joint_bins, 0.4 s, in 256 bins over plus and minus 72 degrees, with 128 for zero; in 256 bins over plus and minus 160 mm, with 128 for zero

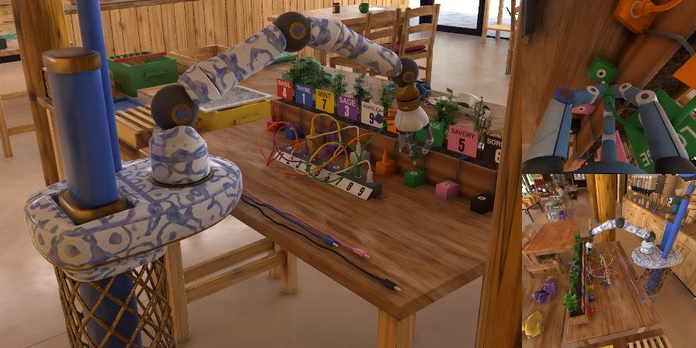R joints 10 58 -14 62 23 47 -30, 708 -173 919, 28 1 -96, 96 1 28, 6, tips 0 -14 144, 8 4 145, -9 5 145. Torso joints 577. Base. Camera -515 -1207 1505, 52 77 -38, 82 -57 -4

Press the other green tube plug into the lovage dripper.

129 129 129 128 129 126 127 66 128 128 128 128 128 128 128 128 128 128 128 128 128
